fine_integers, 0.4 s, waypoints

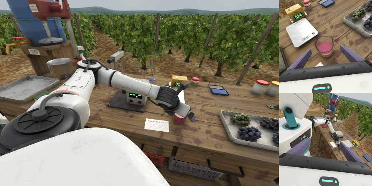R 330 -72 473, -22 87 -44, 95 29 9, 128. L 534 363 67, 65 17 -74, 25 -97 0, 128. Camera 115 76 498, 42 72 -55, 86 -51 0
33044,-7200,47252,-12300,-17532,-8701,12800,53429,36345,6704,-28279,-3508,-10828,12800

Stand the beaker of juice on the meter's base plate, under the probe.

33043,-7208,47252,-12296,-17531,-8700,12800,56389,37136,3290,-28273,-3505,-10873,8800
